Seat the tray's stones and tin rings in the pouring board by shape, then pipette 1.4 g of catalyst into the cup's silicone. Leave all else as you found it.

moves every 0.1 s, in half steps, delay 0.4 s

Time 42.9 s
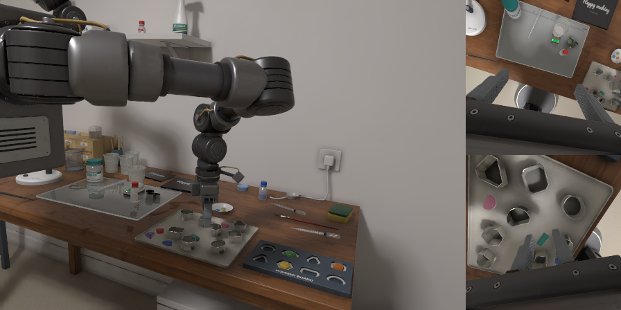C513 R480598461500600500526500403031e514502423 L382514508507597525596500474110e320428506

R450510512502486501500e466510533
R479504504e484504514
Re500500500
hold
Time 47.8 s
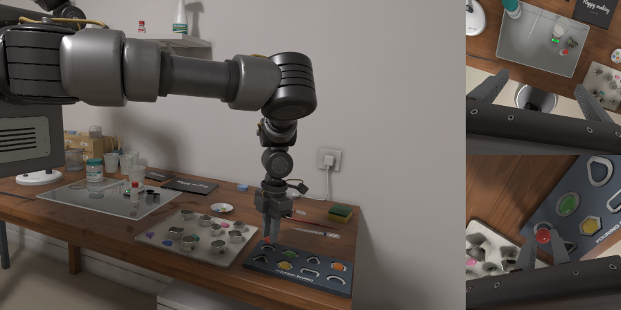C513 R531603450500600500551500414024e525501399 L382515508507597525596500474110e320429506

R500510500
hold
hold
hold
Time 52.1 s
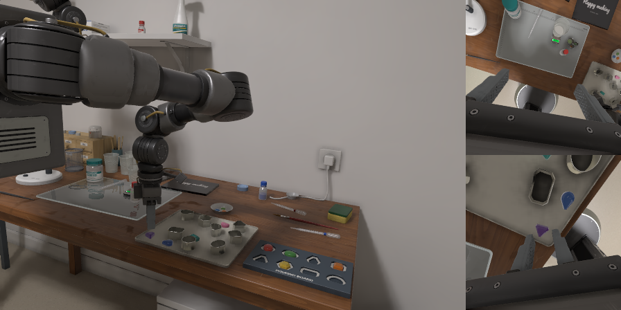C513 R446602459500600500532500405030e498508440 L382515508507597525596500474110e320429506

R499536502500496500500
R500542500
R502532501500498500500
R500518500
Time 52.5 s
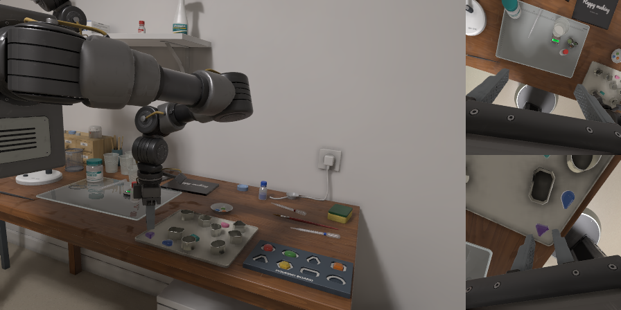C513 R446603459500600500533500406030e498509440 L382515508507597525596500474110e320429506

R500508500
hold
hold
hold
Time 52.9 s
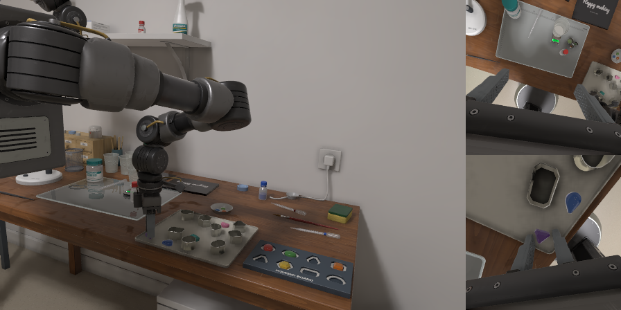C513 R446609459500600500534500406030e498514440 L382515508507597525596500474110e320429506

R500500500500500500497
R500500500500500500496
hold
R500500500500500500497
hold
R500500500500500500497
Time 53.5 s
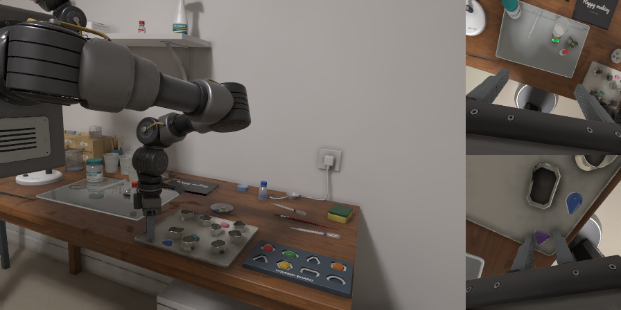C513 R446610459500600500534500406030e498514440 L382515508507597525596500474110e320429506

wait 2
R500492500
R500480500
R500466500
R498454499e503454507
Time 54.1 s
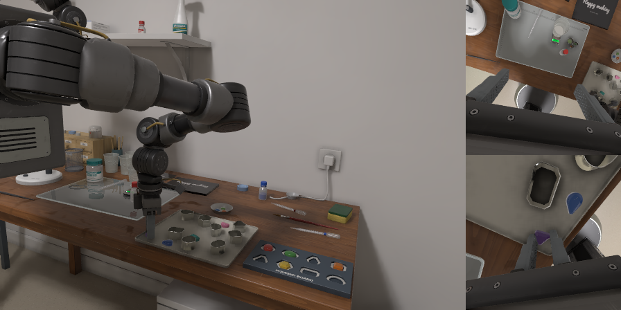C513 R446610459500600500534500406022e498514440 L382515508507597525596500474110e320429506

R515456495500498500500e508436502
R546464486500494500500e530438478
R583474476500492500500e559456442
R611478467500490500500e579466413
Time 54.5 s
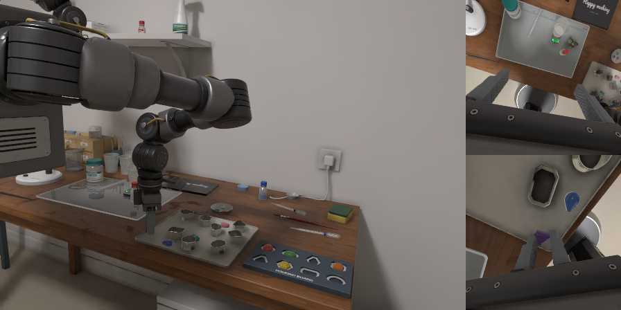C513 R446606459500600500534500406022e498512440 L382515508507597525596500474110e320429506

R627482461500488500500e586480391
R636486459500484500500e581490379
R636490459500484500500e573488378
R635494460500484500500
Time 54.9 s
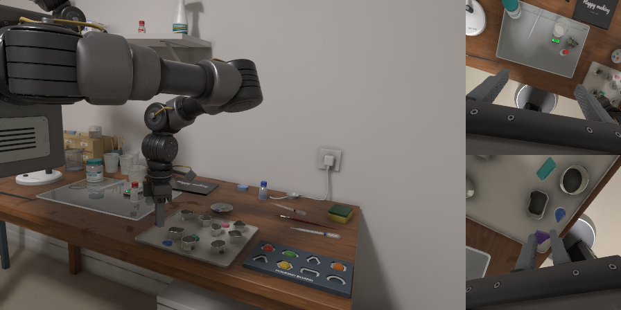C513 R456599456500600500538500407022e503502436 L382515508507597525596500474110e320429506

R635500460500484500500
R637504460500482500500
R636510459500484500500
R635514460500484500500e520498421
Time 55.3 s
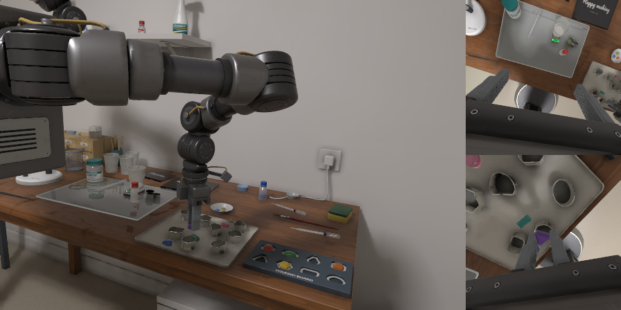C513 R484596448500600500548500412022e521498409 L382515508507597525596500473110e320430506

R622522462501488498500e512500439
R602528471501490498500
R566526480501492498500
R534516490
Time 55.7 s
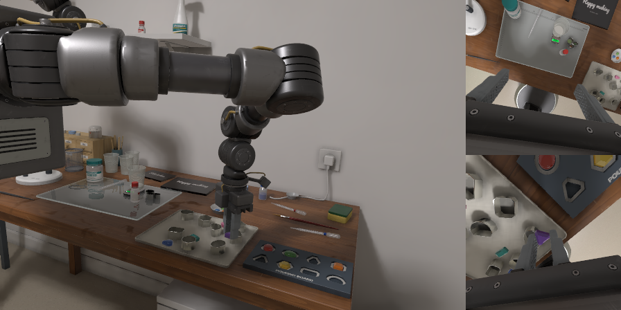C513 R510598440499600500557500418022e527497390 L382515508507597525596500474110e320430506

hold
hold
hold
hold
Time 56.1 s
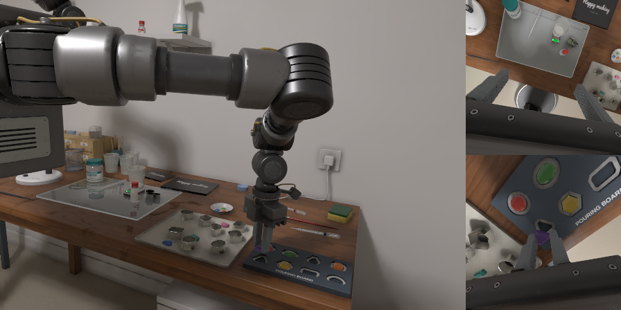C513 R525602436499600500561501421022e528498385 L382515508507597525596500474110e320429506

hold
R497512501
R497524501
R498530499
R500524500
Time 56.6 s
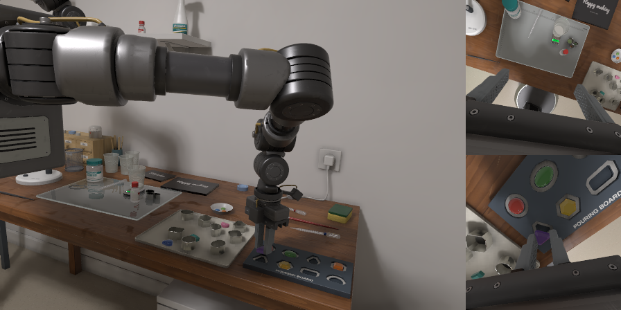C513 R525603435500600500561500421022e528499384 L382515508507597525596500474110e320429506

R500516500
hold
R498504499
hold
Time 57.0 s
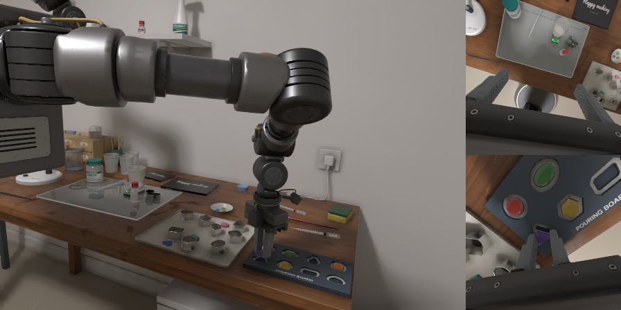C513 R525606435500600500561500421022e528501385 L382515508507597525596500474110e320429506

hold
hold
R500500500500500500507
hold
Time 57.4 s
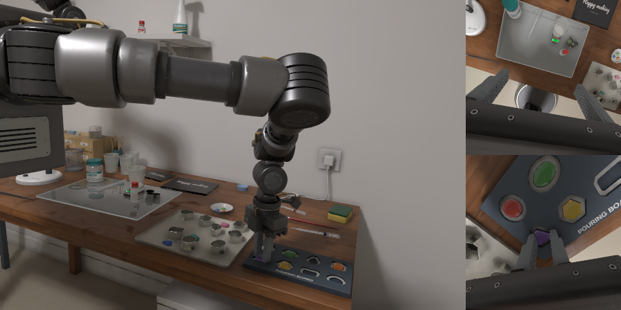C513 R525608435500600500561500421022e527502386 L382515508507597525596500474110e320429506

hold
R500498500
hold
R500492500
R500486500
R500480500
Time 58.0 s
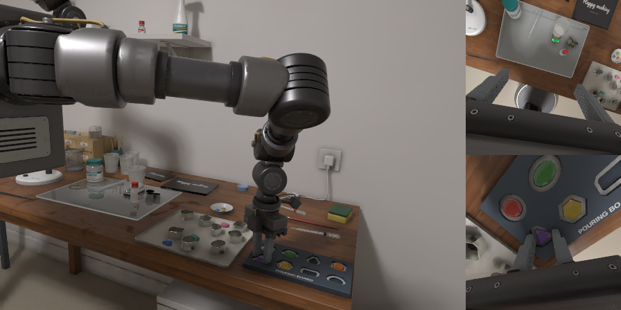C513 R525608435500600500561500421029e527502386 L382515508507597525596500474110e320429506

R494476501500502500500
R472474507500510500500
R442470514498518499500
R406470522500526500500
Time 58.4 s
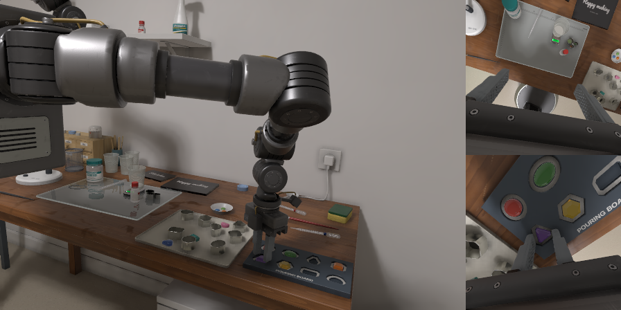C513 R525606435500600500561500421029e528501385 L382515508507597525596500474110e320429506

R386470526499530502500e493488550
R372478529499538502500
R369486530497544501500
R367496529500550500500
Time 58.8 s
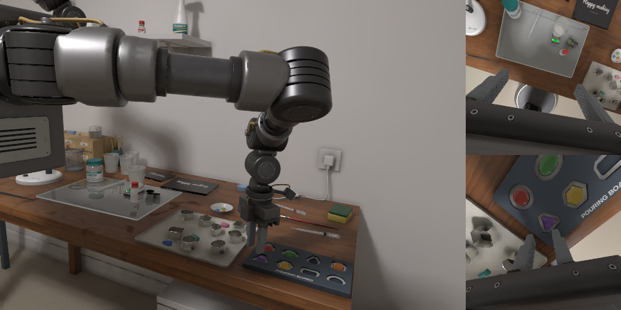C513 R516601438500600500553500415029e527499387 L382515508507597525596500474110e320429506

R369502530500550500500
R369512530500546500500e451524611
R373516530499538502500e444524611
R391520525499532502500e444528595
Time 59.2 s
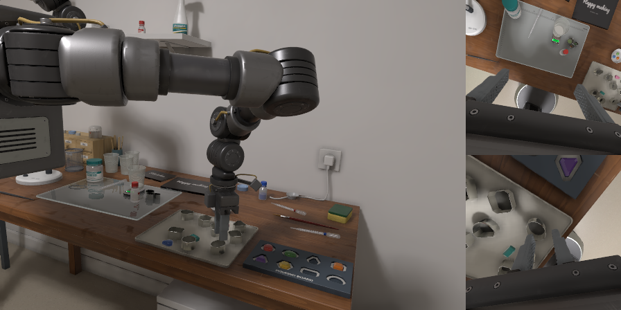C513 R491598443500600500528500404029e524499401 L382515508507597525596500474110e320429506

R417518517500524500500e454526571
R453512508500516500500e469516542
R481504505
hold
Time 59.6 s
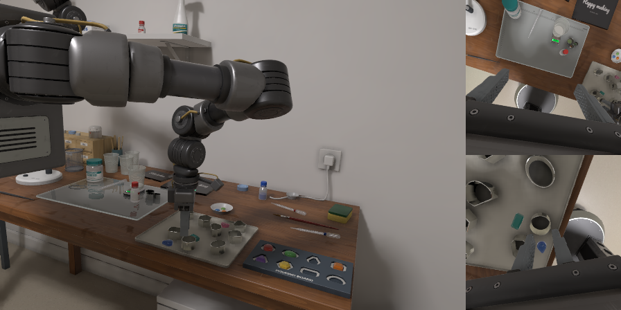C513 R470600448500600500505500400029e517503417 L382515508507597525596500474110e320429506

hold
hold
R500518500
R500536500500502500500
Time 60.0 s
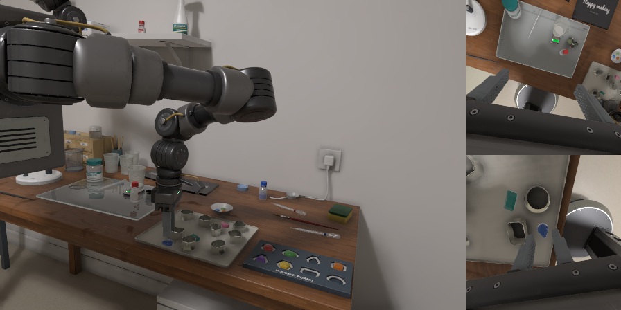C513 R462602450500600500495500400029e510506427 L382515508507597525596500474110e320429506

R498542499
R500532500
R500518500
R500508500500502500500
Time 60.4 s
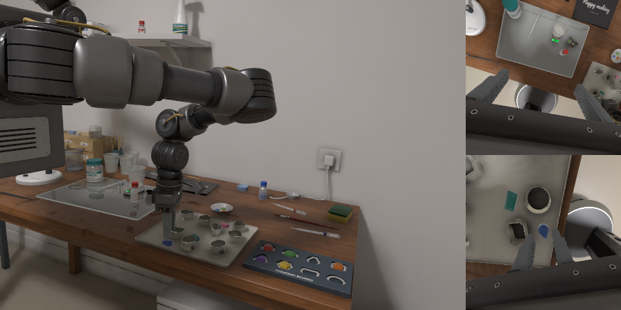C513 R462605450500600500495500400029e510508427 L382515508507597525596500474110e320429506

R500502500
hold
hold
R500500500500500500497
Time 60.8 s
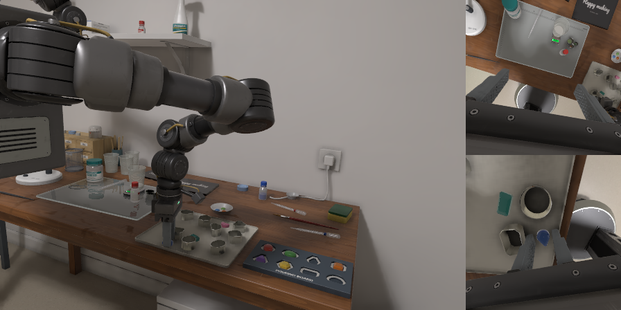C513 R462610450500600500494500400029e510512427 L382515508507597525596500474110e320429506

R500500500500500500496
hold
R500498500500500500497
hold
R500500500500500500497
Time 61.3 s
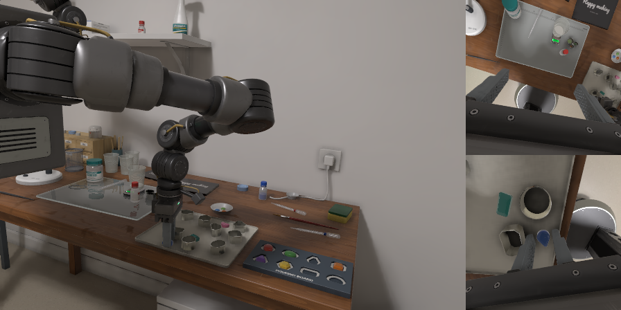C513 R462610450500600500494500400025e510512426 L382515508507597525596500474110e320429506

hold
hold
R498494499
R498482499
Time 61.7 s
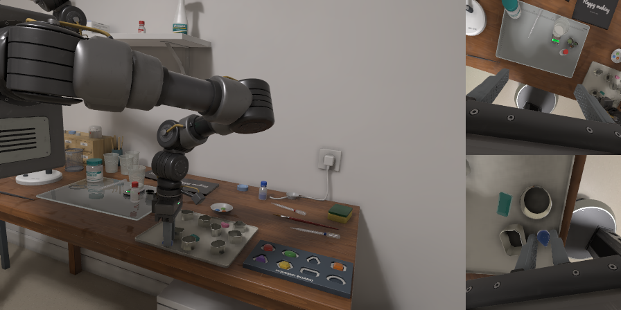C513 R462609450500600500494500400020e510512426 L382515508507597525596500474110e320429506

R500466500
R500454500
R514456499500508500500
R540468496500522500500
R575478489500540500500
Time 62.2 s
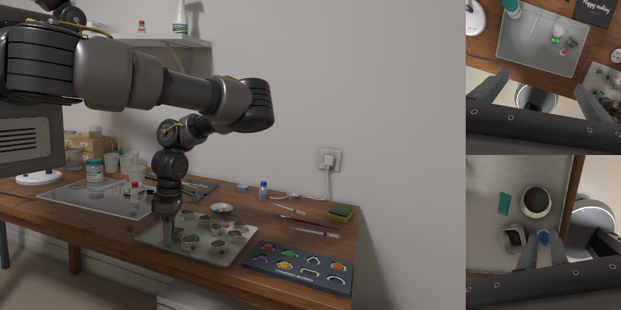C513 R462608450500600500494500400020e510510426 L382515508507597525596500474110e320429506

R603482486500552500500e551474416
R621482483500562500500e552474403
R627484484500564500500e547478400
R625488483500570500500e537486410
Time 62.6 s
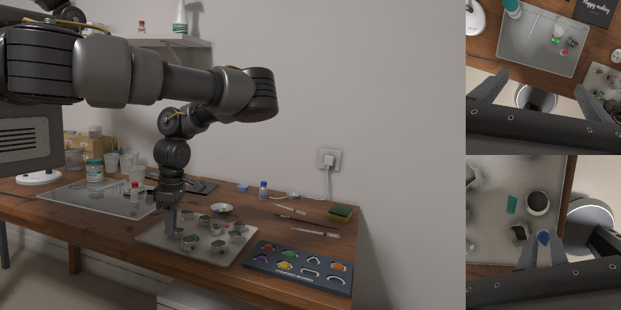C513 R464601450500600500488500401020e512505424 L382515508507597525596500474110e320429506

R627490484500576500500e529490419
R627494484500580500500e523494425
R627498484501578498500e517498438
R628502482501578498500e513498449
